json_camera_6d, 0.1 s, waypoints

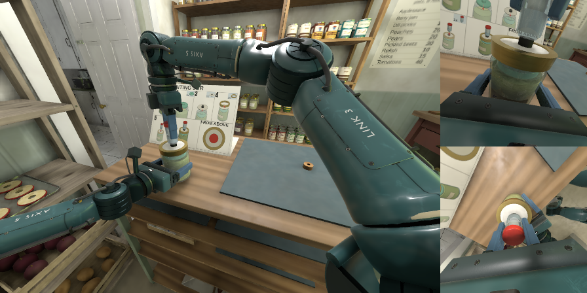R -147 -44 441, -3 87 50, 55 43 -72, 34. L -146 55 499, 41 -31 86, 91 21 -36, 87. Base. Head -24 29. Camera 345, 0 -87 -49
{"right": {"position": [-0.147, -0.044, 0.441], "rotation": [0.832, -0.257, 0.491, 0.554, 0.426, -0.715], "gripper": 0.034}, "left": {"position": [-0.146, 0.055, 0.499], "rotation": [0.067, -0.929, -0.363, 0.909, 0.207, -0.363], "gripper": 0.087}, "base": [0.000, 0.000, 0.000], "head": [-0.425, 0.510]}

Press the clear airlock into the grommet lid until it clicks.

{"right": {"position": [-0.147, -0.027, 0.450], "rotation": [0.834, -0.262, 0.485, 0.551, 0.417, -0.723], "gripper": 0.024}, "left": {"position": [-0.145, 0.054, 0.499], "rotation": [0.073, -0.928, -0.365, 0.909, 0.213, -0.358], "gripper": 0.077}, "base": [0.000, 0.000, -0.001], "head": [-0.423, 0.510]}
